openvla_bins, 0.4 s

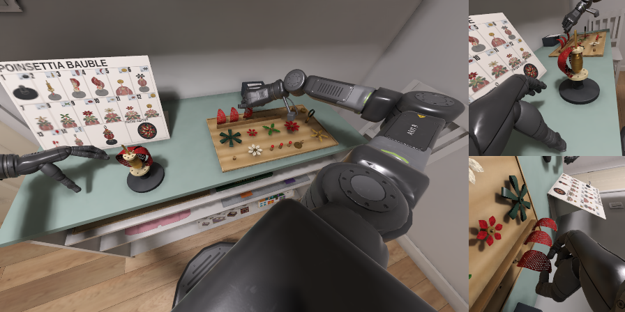R 57 -215 677, -27 -6 96, -94 21 -26, 13, tips 17 26 107, 18 65 107, 7 44 68, -9 41 61, -21 40 55. L -444 50 484, 48 53 70, -48 82 -30, 96, tips 15 12 123, 21 -106 124, 4 -106 125, -13 -107 122, -28 -104 102. Base. Head -43 49. Camera 1308, 7 -60 -80

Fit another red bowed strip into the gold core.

126 101 81 129 123 119 26 127 129 128 128 127 129 128 128 128 127 129 127 128 128 128 128 128 128 128 128 128 255 128 128 128 128 128 128 128 128 128 128 128 128 128 128 128 128 128 128 128 128
